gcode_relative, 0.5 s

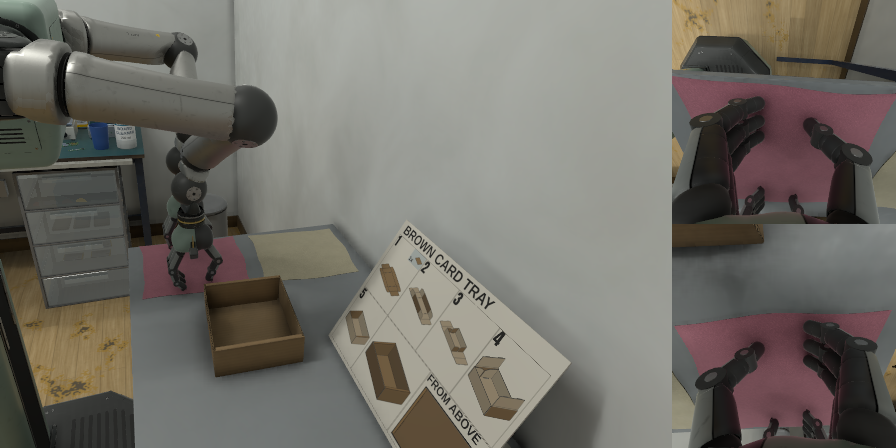R 345 -44 22, 0 0 -100, -100 4 0, 44, tips 0 -32 145, 23 30 147, 0 30 147, -23 30 146. L 354 131 21, 0 -1 -100, 100 -5 0, 44, tips 0 32 145, 23 -30 146, 0 -30 147, -23 -30 147. Base. Camera 228 -1029 670, 39 80 -45, 91 -40 8

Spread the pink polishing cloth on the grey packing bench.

T1 G91 G1 X0.1 Y0.0 Z-4.4 A0.0 B0.0 C0.0 S44.6
T2 G91 G1 X-0.4 Y-0.2 Z-4.6 A0.0 B0.0 C0.0 S45.0
